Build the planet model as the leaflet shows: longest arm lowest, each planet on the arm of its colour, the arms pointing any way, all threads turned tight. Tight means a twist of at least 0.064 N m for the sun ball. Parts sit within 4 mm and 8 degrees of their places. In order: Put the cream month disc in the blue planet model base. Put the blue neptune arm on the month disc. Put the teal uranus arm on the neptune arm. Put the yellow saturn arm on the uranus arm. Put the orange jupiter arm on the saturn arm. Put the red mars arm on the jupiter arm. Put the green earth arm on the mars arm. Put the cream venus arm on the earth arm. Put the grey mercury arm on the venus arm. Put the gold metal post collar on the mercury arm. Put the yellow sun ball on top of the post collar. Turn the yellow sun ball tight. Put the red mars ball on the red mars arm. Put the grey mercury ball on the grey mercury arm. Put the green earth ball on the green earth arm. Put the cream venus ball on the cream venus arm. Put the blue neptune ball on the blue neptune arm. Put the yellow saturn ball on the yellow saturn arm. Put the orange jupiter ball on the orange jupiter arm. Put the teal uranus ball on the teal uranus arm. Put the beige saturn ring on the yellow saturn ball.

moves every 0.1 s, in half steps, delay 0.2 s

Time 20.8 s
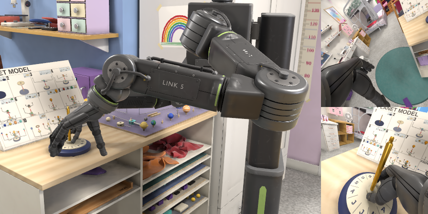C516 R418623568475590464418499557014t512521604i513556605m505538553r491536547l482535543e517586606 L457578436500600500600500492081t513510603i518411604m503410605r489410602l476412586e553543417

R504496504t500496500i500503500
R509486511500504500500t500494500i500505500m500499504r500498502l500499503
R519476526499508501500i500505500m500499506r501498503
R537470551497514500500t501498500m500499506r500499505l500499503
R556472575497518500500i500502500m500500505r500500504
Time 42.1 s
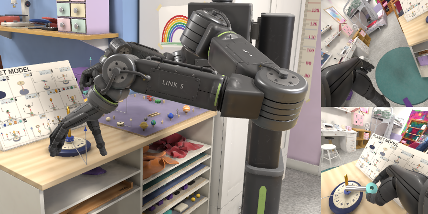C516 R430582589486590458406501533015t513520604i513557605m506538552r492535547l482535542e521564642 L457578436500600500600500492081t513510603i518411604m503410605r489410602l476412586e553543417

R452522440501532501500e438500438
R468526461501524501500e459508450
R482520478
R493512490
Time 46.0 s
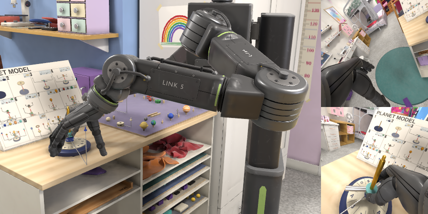C516 R418616569476590465417500556015t513520604i513556605m506538552r492535547l482535542e506571622 L457578436500600500600500492081t513510603i518411604m503410605r489410602l476412586e553543417

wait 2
Rt500509498i501493498
Rt501500500i500499500
Rt500499500i500501500
Rt500498500i500501500
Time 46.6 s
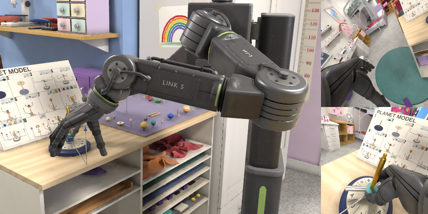C516 R418616569476590465417500556015t512520604i513557605m506538552r492535547l482535542e506572621 L457578436500600500600500492081t513510603i518411604m503410605r489410602l476412586e553543417

Rt500498500i500502500
Ri500502500
hold
Rm500499503r500500501l500499502
R504492504500502500500t500496500i500505500m500498506r500499503l500499503
R509482508499506501500i500505500m500499507r500499506l500498505
R519470526496512502500t500497500m500499506l500500503
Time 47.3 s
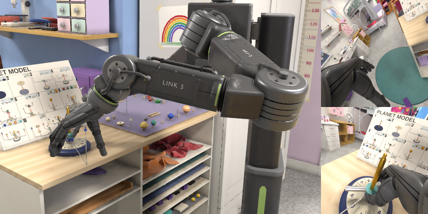C516 R418616569476590465417500556020t513516604i512560605m506537554r492535548l482534543e506572621 L457578436500600500600500492081t513510603i518411604m503410605r489410602l476412586e553543417

R534466551494520503500i500502500m500500504l500500502
R550466581493526504500r500500502l501500501
R561468604493530504500m500501502r500500502l500500501e567492575
R565474620493532504500l500500501e576484580
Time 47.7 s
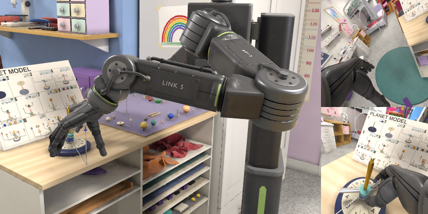C516 R423611575471589465423500564025t512513604i512565605m506536561r492534553l482534547e511572627 L457578435500600500600500492081t513510603i518411604m503410605r489410602l476412586e553543417

R564476630493534504500r500500502l500500501e581478580
R560480634494536506500r500500501l501500501e583474573
R555482637494536506500e580470567
R545482642497538506500l500500501e571466559
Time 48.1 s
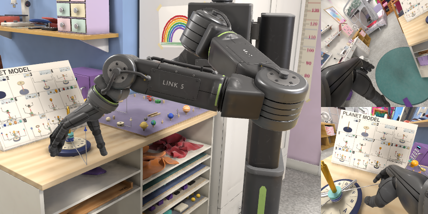C516 R431608593464587467434501575026t512513604i512565605m506537562r492534555l482533548e520570636 L457578436500600500600500492081t513510603i518411604m503410605r489410602l476412586e553543417

R533480642500538506500e559464551
R524480644503540506500e546466541
R512482644504542504500e535468533
R505484646504542504500e523472525
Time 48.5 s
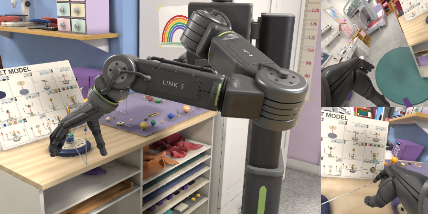C516 R438605615454585474451500587026t512513604i512565605m506537563r492534555l482533549e532565647 L457578436500600500600500492081t513510603i518411604m503410605r489410602l476412586e553543417

R500486646506542503500e513474518
R500488646506542500500t500499500i500501500e506478514
R501492644504542496500e497480511
R505496646503540491500
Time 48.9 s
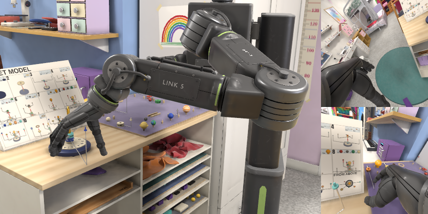C516 R438602639448585487472498596026t512513604i512565605m506537563r492534555l482533550e537560651 L457578436500600500600500492081t513510603i518411604m503410605r489410602l476412586e553543417

R514500645501538490500
R522504642498538490500
R535508641497536489500
R546512637495534490500
